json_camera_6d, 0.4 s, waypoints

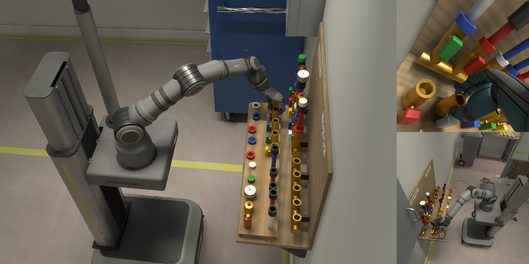R 304 -88 1721, 12 68 73, 81 36 -47, 21, tips 13 21 105, 20 55 106, 5 55 105. Base. Camera 1348, -7 -65 -76
{"arm": {"position": [0.304, -0.088, 1.721], "rotation": [0.580, -0.643, 0.500, 0.805, 0.361, -0.470], "gripper": 0.021, "thumb": [0.013, 0.021, 0.105], "index": [0.020, 0.055, 0.106], "middle": [0.005, 0.055, 0.105]}, "base": [0.000, 0.000, 0.000]}

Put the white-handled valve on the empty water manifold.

{"arm": {"position": [0.304, -0.091, 1.716], "rotation": [0.580, -0.642, 0.501, 0.806, 0.361, -0.470], "gripper": 0.005, "thumb": [0.014, 0.032, 0.102], "index": [0.019, 0.047, 0.104], "middle": [0.005, 0.051, 0.104]}, "base": [0.000, 0.000, 0.000]}
